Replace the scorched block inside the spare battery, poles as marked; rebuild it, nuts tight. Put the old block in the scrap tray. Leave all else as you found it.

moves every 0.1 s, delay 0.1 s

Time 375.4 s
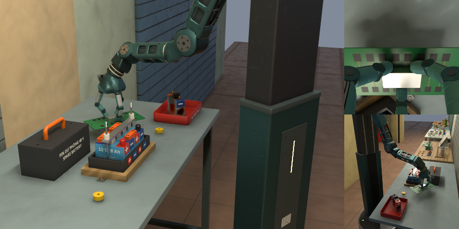C520 R446643648500600500599500512036t500476651i521512651m474515653e517574613

R504453478499487499500
R504455476499487499500
R504459470499488499500
R505463465499488499500
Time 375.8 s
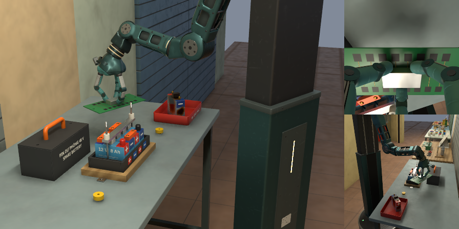C520 R448624639501600500595499530036t500476651i521512651m474515653e520575609

R507470459499487499500
R508478455499487499500
R508487451499488500500
R508494450499488500500
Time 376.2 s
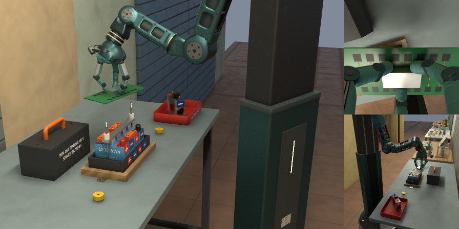C520 R451613621502600499588499547036t500476651i521512651m474515653e523577604

R509499451499488499500
R508502454499488499500
R507506461499490499500
R505507472499493500500
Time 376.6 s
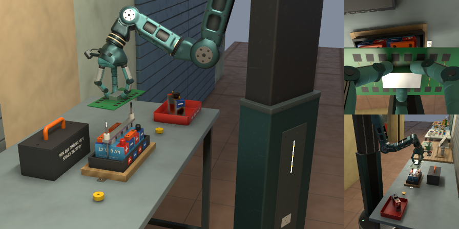C520 R454613601502600499579498561036t500476651i521512651m474515653e528578599

R503508484499496500500
R501507493499498500500
R500505498500499500500
hold
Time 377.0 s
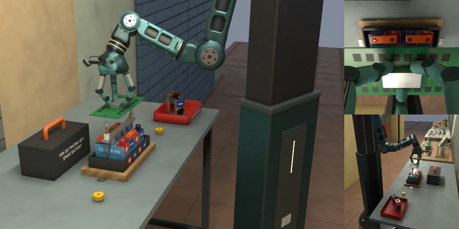C520 R455616594503600499575499566036t500476651i521512651m474515653e529578598

hold
hold
R500504500
R501509500
R501510500
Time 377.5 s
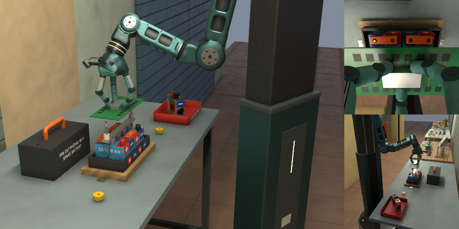C520 R455618594503600499575499566036t500476651i521512651m474515653e530578597

R500507500
hold
R500501500
hold
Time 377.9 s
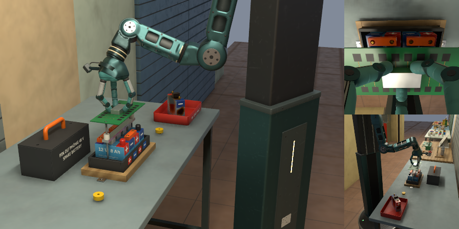C520 R455620594503600499575498566036t500476651i521512651m474515653e530578597

hold
R500504500
R500509500
R500510500
R500508500
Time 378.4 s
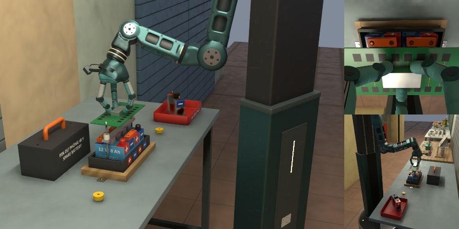C520 R455623594503600499575498566035t500476651i521512651m474515653e531579597

R500504500
hold
hold
R500498500
R499496500
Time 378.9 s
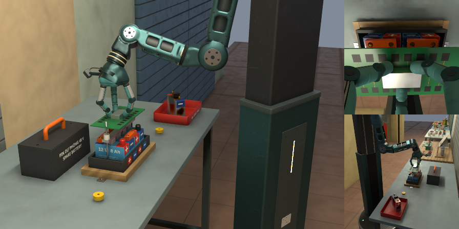C520 R455625594503600499575499566035t500476651i521512651m474515653e531579597

hold
R500499499
R501500499
R502500499
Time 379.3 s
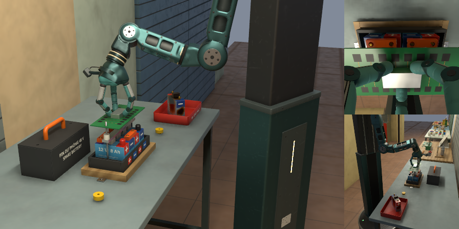C520 R455624594503600499575499566035t500476651i521512651m474515653e531579597

R502500500
R501500502
R500501503500500499500
R499501502
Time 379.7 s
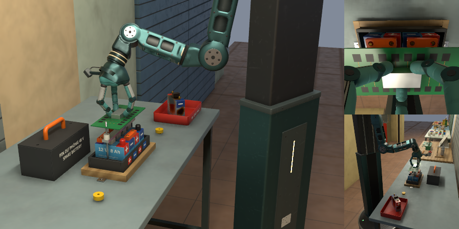C520 R456624594503600499575499566035t500476651i520512651m474515653e531579597

R498500501
R498500500
R500500499
R501501499
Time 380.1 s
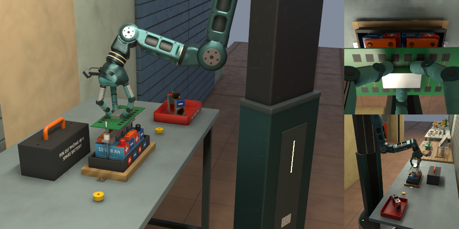C520 R455625595504600499575498566035t500477651i520512651m474515653e531578597

hold
hold
hold
R500505500
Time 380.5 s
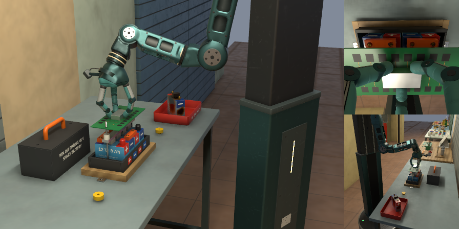C520 R455625594503600499575498566035t500477651i520512651m474515653e531579597

R501510500
R501511500
R500509500
hold
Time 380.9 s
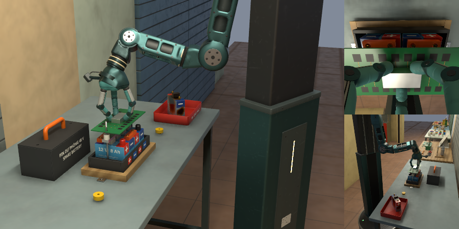C520 R455629594503600499575498566035t500477651i520512651m474515653e532579597

R500501500
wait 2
Rt500502499i497498499m506497498
R500500500t500501500i499500500m501500500
Rt500499500i501501500m499500500
Rt500498500i502501500m499501500
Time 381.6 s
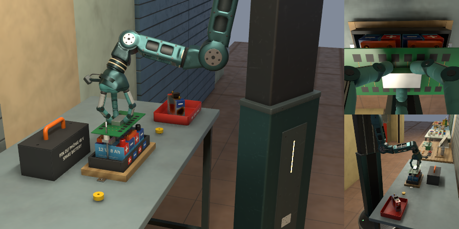C520 R455630594503600499575498566037t500476651i521512651m472516653e532579597

Rt500497500i502501500m499501500
Rt500497500i503502500m498501500
Rt500492501i507504501m496502500
Ri507504501m497502499
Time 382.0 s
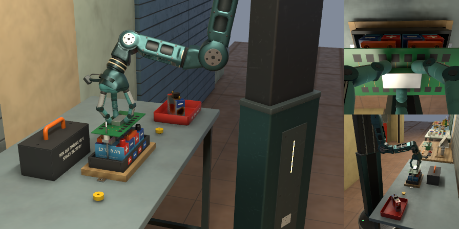C520 R455630594503600499575498566042t500473651i523514651m471517653e532579597

Rt500494501m499500499
hold
R500496500t500498500i502501500
R500489500t500499500
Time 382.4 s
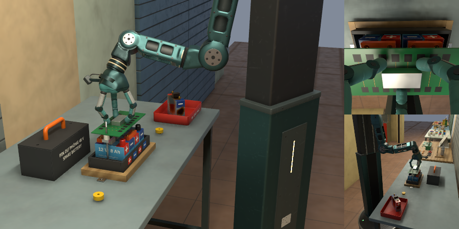C520 R455629594503600499575498566053t500466652i529517652m469518652e532579597

R499483500
R497481500
R489483499
R476487498500500501500
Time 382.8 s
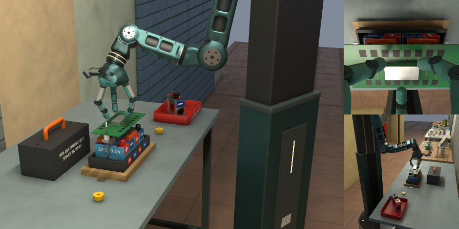C520 R454623594503600499575498566054t500465652i530518652m469518652e529578598

R463492497
R453496496
R448498495500500501500
R448499495
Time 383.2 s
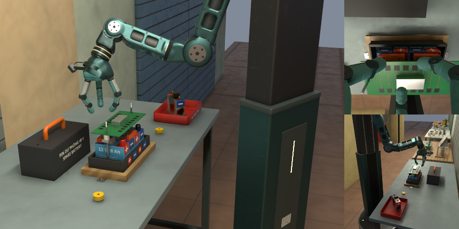C520 R438620593503600499575498566054t500465652i531518652m469518652e512573598

R448500495
R449501496500501502500
R452503496
R458506496
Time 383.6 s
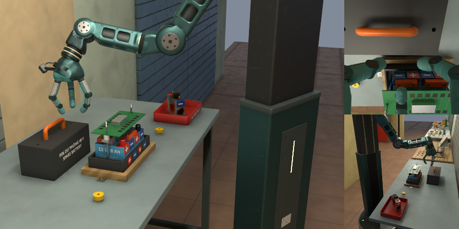C520 R416620591502600500576499565054t500465652i531518652m469518652e492562599

R470508497
R484510499
R494509500
hold
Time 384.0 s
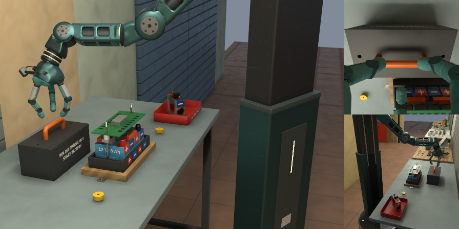C520 R405624590501600500576499565054t500465652i531518652m469518652e483554598

R501501500500500501500
hold
hold
R499508501t500504500i497498500m504498500
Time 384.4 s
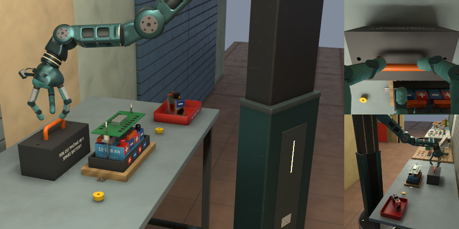C520 R405624590500600500576500565054t500465652i531518652m469518652e483555598

R499515501t500503499i496498499m504498499
R499517501t500501500i499500500m501499500
R499514500t500501500i499500500m501499500
R499508500t500504499i496498499m505497499
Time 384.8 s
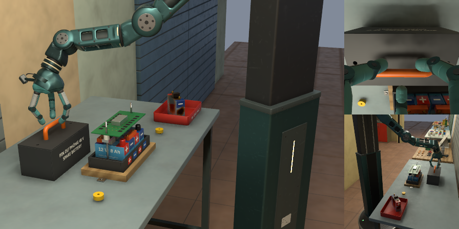C520 R405630590501600500576500565048t500468652i528516652m472516652e480552599

R500503500t500499500i500500501m501500500
Rt500503499i496497499m504497499
Rt500499501i501500501m499501501
Rt500503500i496498499m504498499
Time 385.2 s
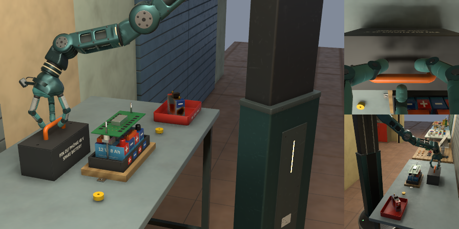C520 R404631590500600500576500565042t500470651i525515652m475514652e480551599

Rt500502501i498499501m502499501
Rt500507501i493496501m507496501
Rt500510501i491495501m508495501
Rt500512500i490494500m510494500
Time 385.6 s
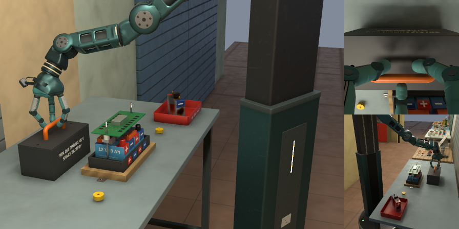C520 R404631590500600500576500565030t500476653i520512653m480512653e480551599

Rt500512500i490494500m510494500
Rt500507495i489494493m512493493
Rt500513491i481489486m521488485
R500500500t500515489i480488483m523487482
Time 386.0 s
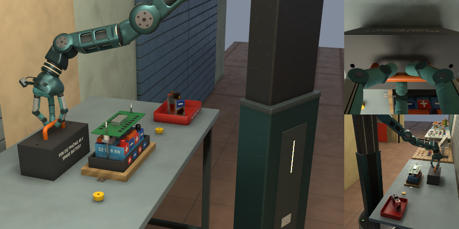C520 R405632590500600500576500565014t500486650i512507650m484509652e480551599

R499495500t500513492i482489486
R500489500i484491489m524486483
R501483501m526485483
R504479502i485491489m526485482
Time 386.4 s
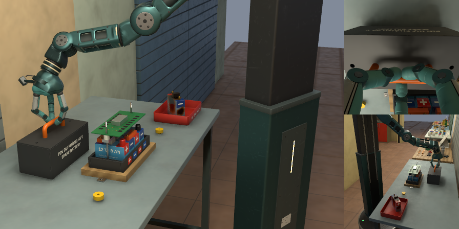C520 R405628590500600500576500565008t500491647i507504647m483510652e482553599

R510468505t500510494i482490487m529483479
R518460509t500512492i480488483m532482475
R525456512t500513492i479488483m532481475
R530456514
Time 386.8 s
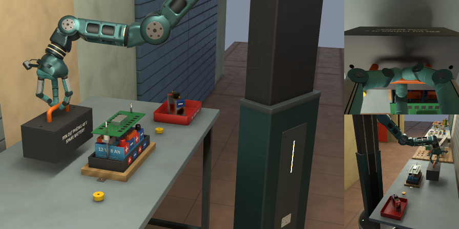C520 R411613593500600500576500565007t500493646i507504647m483510652e490561600

R531456514t500511493
R531456514500499499500
R533458511
R537461508
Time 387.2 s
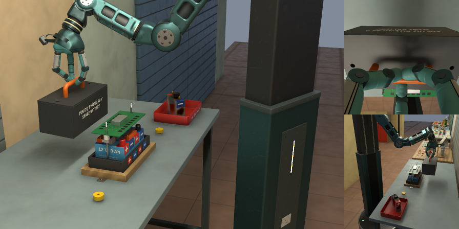C520 R424595599499600500575501566007t500493646i507504647m483510652e497566602

R542466502
R546471496
R549478490
R547485488
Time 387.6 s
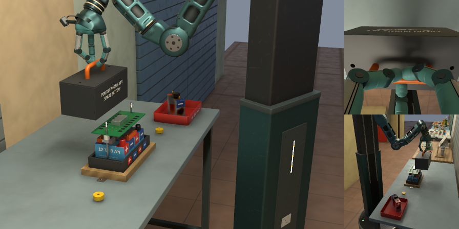C520 R443583598499600500575501566007t500493646i507504647m483510652e505570602

R538495489500499499500
R527503491
R514508495
R505510498
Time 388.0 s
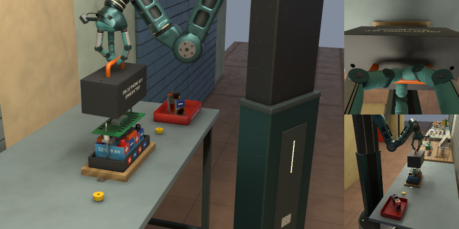C520 R455584594500600500575500566007t500493646i507504647m483510652e514574600

hold
hold
R500499500
hold
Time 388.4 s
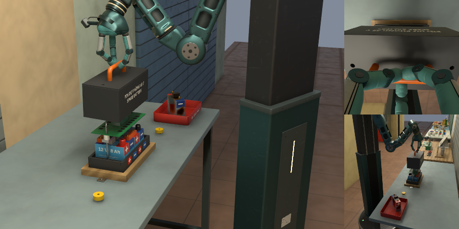C520 R455585594500600500575500566007t500493646i507504647m483510652e515574600

R501500500
R501507500499500499500
R500516500498499498500
R500528500498499498500
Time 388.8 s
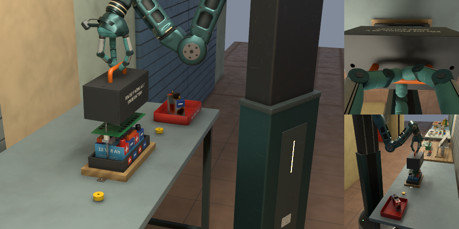C520 R456589594502600498575500567007t500493646i507504647m483510652e517575600

R500537500498499498500
R500542500
R500541500
R501535500500500500500
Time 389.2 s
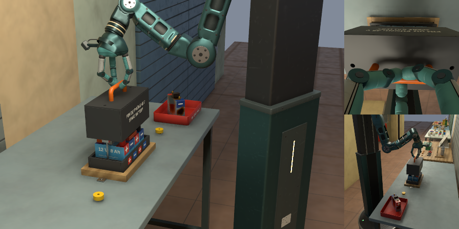C520 R455606594504600497574499567006t500493646i507504647m483510652e525577599

R501526500
R500516501
R500509500
hold
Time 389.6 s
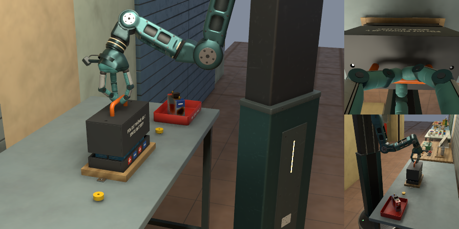C520 R456615594504600497574499567006t500493646i507504647m483510652e528578598

hold
hold
R501502500
R501506501
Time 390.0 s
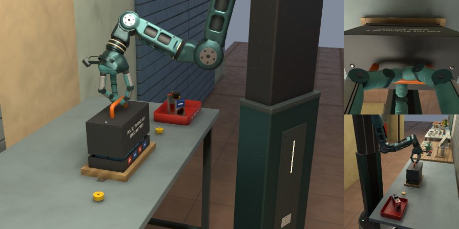C520 R456615594504600497574499567006t500493646i507504647m483510652e528578598

R500507501
R500505500
R500503499
hold
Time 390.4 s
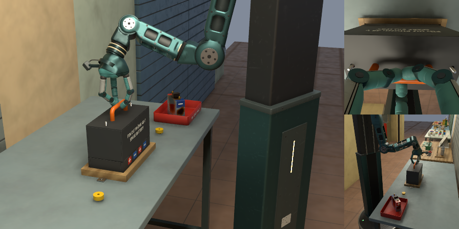C520 R456618594504600497574499567006t500493645i507504647m483510652e529578598

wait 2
Rt500508495i483490486m529483478
R500499500t500495501i496498496m515491490
Rt500481506i514508504m497502499
Rt500476507i520512506m490506501
Rt500477506i522513506m489506501
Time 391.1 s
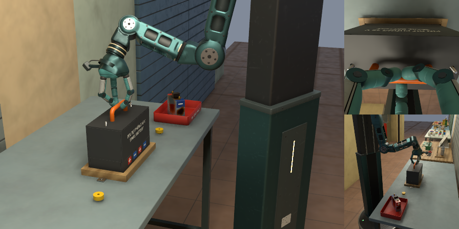C520 R456618594504600497574499567012t500488647i509505647m482510652e529578598

R501498501t500490502i514508503
R501491501t500498500i504502500m497502500
R500483500i499500500
R499479498
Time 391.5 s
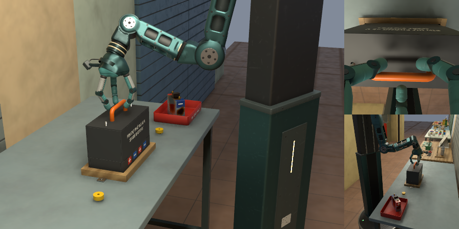C520 R456615594504600497574500567049t500468652i529517652m472516653e528578598

R499478495t500501500
R498483483500499500500
R497488468500498500500
R495493454500498500500
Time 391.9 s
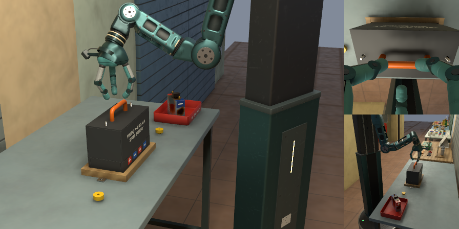C520 R455608590504600497573500568047t500469652i527516652m473516652e525578597

R493497447501498501500
R493502444501497501500
R494506444500497501500
R494514447499497501500
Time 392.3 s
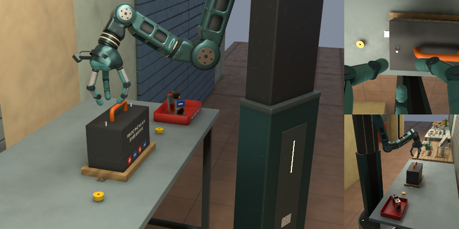C520 R452607567503600499571499571047t500469652i527516652m473516652e522577591

R495524451500497501500
R495534458500497501500
R496542464500497501500
R497548471500497501500
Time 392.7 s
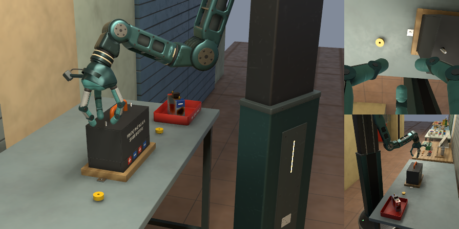C520 R450618547502600499568499574047t500469652i527516652m473516652e520575585

R497551476500497502500
R497552479499498502500
R497553480499498501500
R497549483500498501500
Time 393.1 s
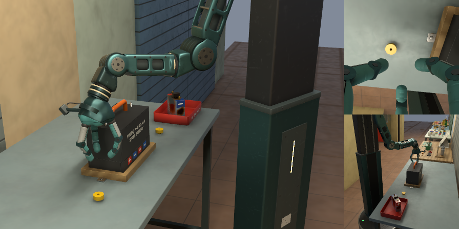C520 R449640537501600500565499576047t500469652i527516652m473516652e516574581

R498544488500498501500
R499533494500498501500
R500521499
R500510501
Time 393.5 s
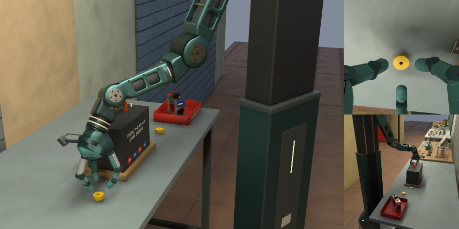C520 R448655532501600501562499578047t500469652i527516652m473516652e511571576

hold
hold
hold
R500507500
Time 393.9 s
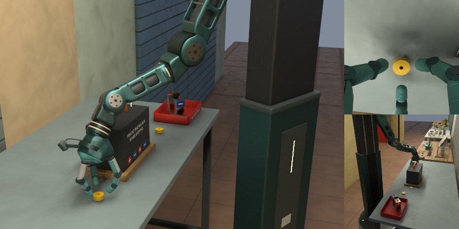C520 R448658532500600500562500578047t500469652i527516652m473516652e510570576

R500513500
R500514500
R500511500
R500507500
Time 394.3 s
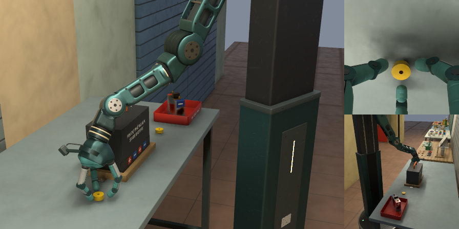C520 R448662532500600500562499578047t500469652i527516652m473516652e506568573

hold
hold
hold
Rt500505500i495497500m505497500
Rt500511500i490494500m510494500
